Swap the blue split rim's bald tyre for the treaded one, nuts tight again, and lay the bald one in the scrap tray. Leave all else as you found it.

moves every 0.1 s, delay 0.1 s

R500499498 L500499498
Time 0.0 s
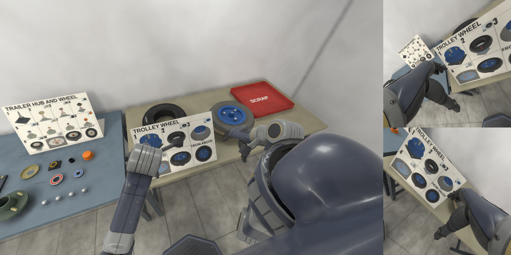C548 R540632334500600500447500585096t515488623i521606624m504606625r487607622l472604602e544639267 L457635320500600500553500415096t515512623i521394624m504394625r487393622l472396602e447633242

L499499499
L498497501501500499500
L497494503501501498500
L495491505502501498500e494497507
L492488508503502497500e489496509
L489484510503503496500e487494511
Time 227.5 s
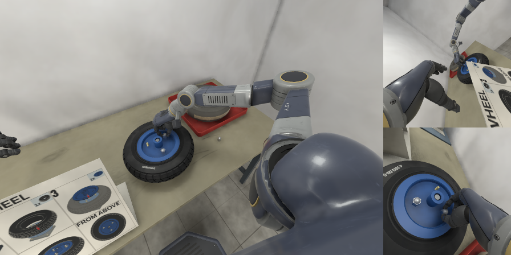C548 R466635356500600500402500517002t514535624i520560626m507544569r490540561l479539556e565564335 L384582289525586545426547452096t515512623i521395625m504394625r487393622l471395602e380601208

R500500498500525500500t504517494i497482493m500500497r500501497l500500498
R500499498500523500500t507514495i494485494m500500497l500500498
R501499500500515500500t510513496i497487495m500500497r500501497l500501498
Rt510511497i501489496m500500497r500501498
R502499501t510510497i501492497m500501498l500501499
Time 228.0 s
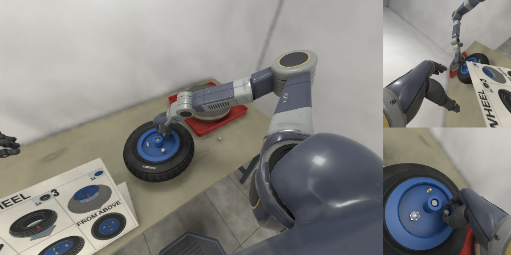C548 R466635356500600500414500551003t511534624i516560625m507544565r490541558l479540552e562552336 L385583289525586545426547452096t515512623i521395625m504394625r487393622l471395602e381601209

Rt509510497m500501498r500501499l500501499
Rt508512497i501490497r500501499
Rt508518494i502483494r499502499
Rt506518494m500500501r500501500
R501499499500501501500t503507498i501493498m500500501
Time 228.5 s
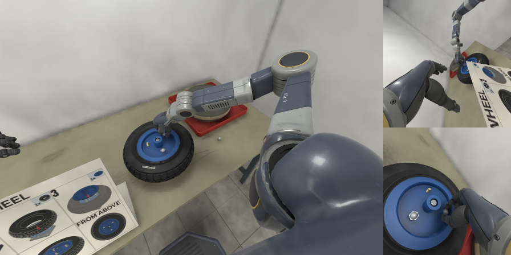C548 R466635356500600500414500551004t514534624i516561625m507545563r490543556l478541551e561552336 L384582289525586545426547452096t515512623i521395625m504394625r487393622l471395602e380601208

Rt500499500i500501500r500499500
Rt500497500i500503500r500499500
Rt501496500i500504500
Rt501496500i500504500m500500499
Rt501493500i500507500m500498503r500498503l501498502
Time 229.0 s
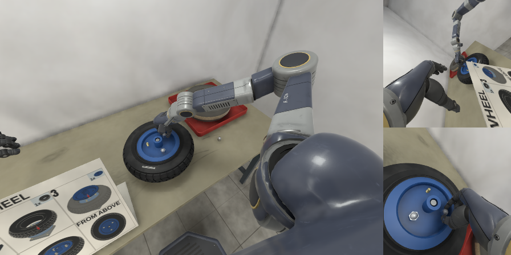C548 R466635356500600500415500552009t514530624i516564625m507545563r490542557l478541551e562553336 L384582289525586545426547452096t515512623i521395625m504394625r487393622l471395602e380601208

Ri500505500m500500506r500499506l500498505
Rm500500506l500500504
Ri499501500m500500506r500500503l500500503
Rm499499505r500500502l500500502
Rm499499504r500500502
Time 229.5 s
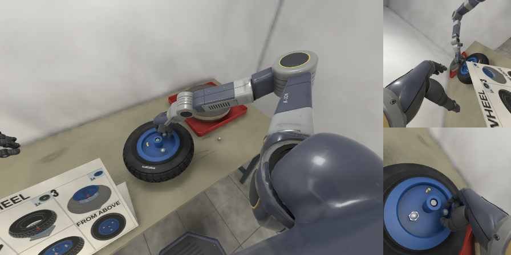C548 R466635356500600500415500552018t514524624i515570625m507544570r490541562l478540556e562553336 L384582289525586545426547452096t515512623i521395625m504394625r487393622l471395602e380601208

Rl500500502
Rm500500502r500500502
Rr500500502l501500502
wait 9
R508481501e510493495
R517464503e522491489
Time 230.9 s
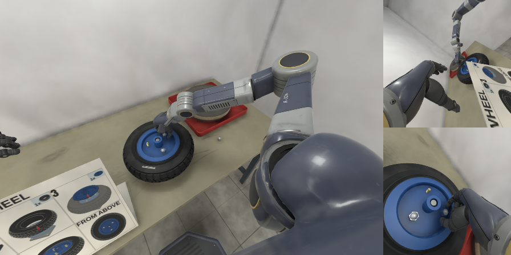C548 R466635356500600500415500552018t514524624i515571626m506543574r490541566l479539559e562553336 L384582289525586545426547452096t515512623i521395625m504394625r487393622l471395602e380601208

R533470507e536504483
R546486510e542511478
R552495512
R552498512500501500500
R551500511
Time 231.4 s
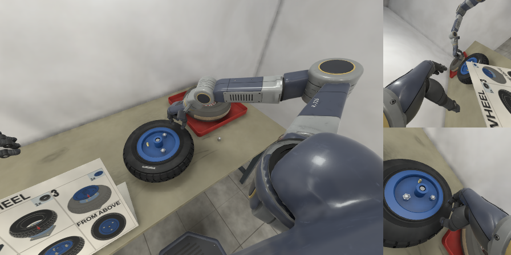C548 R485623361499600500415499552018t514524624i515571626m506543574r490541566l479539559e581553325 L384583289525586545426547452096t515512623i521395625m504394625r487393622l471395602e380601208

R551500511e528509472
R551500512500500499500e524509473
R551500512e523512472
R552500512e519514474
R551503512e516514475
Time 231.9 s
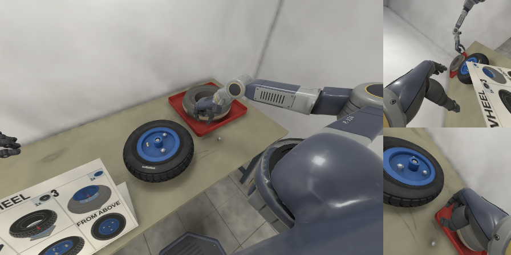C548 R513624367500600500415500553018t514524624i515571626m506543574r490541566l479539559e597559309 L384583289525586545426547452096t515512623i521395625m504394625r487393622l471395602e380601208

R545515510500501500500
R537528508
R522539505
R509548502e497525501
R502551500e494525504
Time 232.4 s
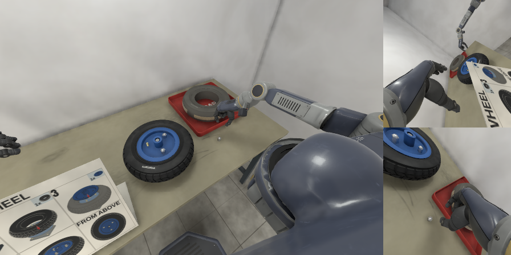C548 R534635373499600500416499554018t514524624i515571626m506543574r490541566l479539559e602571299 L384583289525586545426547452096t515512623i521395625m504394625r487393622l471395602e380601209

R500548499e493526504
R500530499e495518502
hold
R500499499
hold
